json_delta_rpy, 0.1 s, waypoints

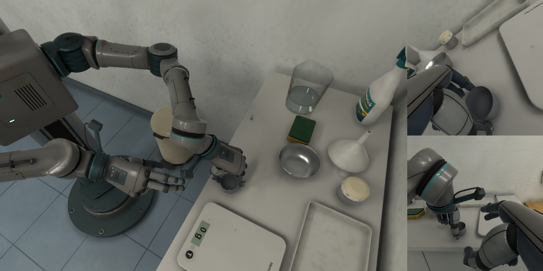R 563 206 107, 3 74 -68, 97 14 19, 74, tips 15 34 121, 24 124 108, 4 121 118, -8 26 68, -18 29 65. L 668 344 18, 0 1 -100, -76 -65 0, 24, tips 18 -17 122, 22 -82 124, 5 -29 74, -8 -27 68, -18 -29 64. Camera 852 123 626, -47 35 -81, 64 77 -4

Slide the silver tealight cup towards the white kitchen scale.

{"right": {"position": {"x": 0.1, "y": 0.0, "z": -0.1}, "rotation": {"roll": -0.5, "pitch": -0.3, "yaw": -0.1}, "thumb": {"thumb_x": -0.1, "thumb_y": 0.1, "thumb_z": -0.3}, "index": {"index_x": 0.2, "index_y": 0.3, "index_z": -0.6}, "middle": {"middle_x": 0.1, "middle_y": 0.0, "middle_z": 0.0}, "ring": {"ring_x": -1.3, "ring_y": 0.1, "ring_z": 1.0}, "little": {"little_x": 1.1, "little_y": 0.2, "little_z": 0.0}}, "left": {"position": {"x": 0.4, "y": 0.4, "z": 0.0}, "rotation": {"roll": 0.0, "pitch": 0.1, "yaw": 0.0}, "grip": 0.30, "thumb": {"thumb_x": 2.9, "thumb_y": 3.7, "thumb_z": -0.1}, "index": {"index_x": -0.7, "index_y": -0.8, "index_z": 0.0}, "middle": {"middle_x": 0.0, "middle_y": 0.0, "middle_z": -0.1}, "ring": {"ring_x": -0.4, "ring_y": 0.0, "ring_z": 0.3}, "little": {"little_x": 1.3, "little_y": -0.2, "little_z": -0.3}}}
